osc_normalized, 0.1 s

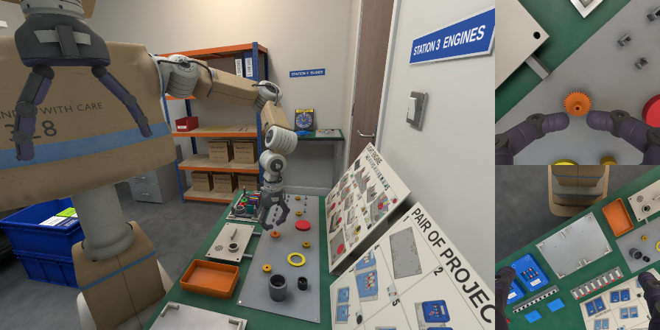R 285 10 1228, 0 0 -100, 0 100 0, 126, tips 0 -74 146, 0 74 147. L 229 441 823, 0 0 -100, 11 99 0, 15, tips 0 17 130, 0 -15 130. Base. Camera 674 -28 1287, -72 60 -34, 66 75 -7

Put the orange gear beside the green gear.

[-0.004, 0.001, 0.001, 0.000, 0.000, 0.000, -1.00, 0.000, 0.000, 0.000, 0.000, 0.000, 0.000, 0.002, -0.001, -0.007, 0.000, 0.000, 0.000, 0.76, 0.000, 0.000, 0.000, 0.000, 0.000, 0.000, 0.000, 0.000, 0.000]
